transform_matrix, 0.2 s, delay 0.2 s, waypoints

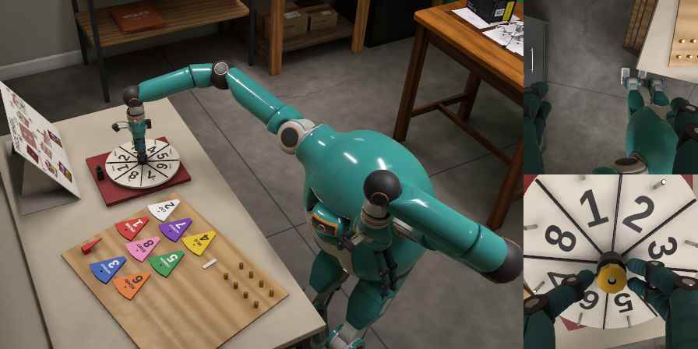R 363 -703 89, -1 -2 -100, -40 -92 2, 35, tips 0 -27 146, 12 25 147, -12 26 147. L 330 291 411, 0 0 -100, 0 -100 0, 126, tips 0 75 145, 12 -74 147, -12 -74 147. Base. Camera 1051 797 1426, -48 -58 -67, -79 62 3
right matrix: 0.916 -0.402 -0.006 0.363 -0.402 -0.915 -0.023 -0.703 0.003 0.024 -1.000 0.089; gripper: 0.035; thumb: 0.000 -0.027 0.146; index: 0.012 0.025 0.147; middle: -0.012 0.026 0.147
left matrix: 1.000 0.001 -0.001 0.330 0.001 -1.000 -0.003 0.291 -0.001 0.003 -1.000 0.411; gripper: 0.126; thumb: 0.000 0.075 0.145; index: 0.012 -0.074 0.147; middle: -0.012 -0.074 0.147
base: 0.000 0.000 0.000

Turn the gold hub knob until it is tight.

right matrix: 0.871 0.491 -0.010 0.363 0.491 -0.871 -0.022 -0.703 -0.020 0.014 -1.000 0.089
left matrix: 1.000 0.002 0.000 0.330 0.002 -1.000 -0.002 0.291 0.000 0.002 -1.000 0.411
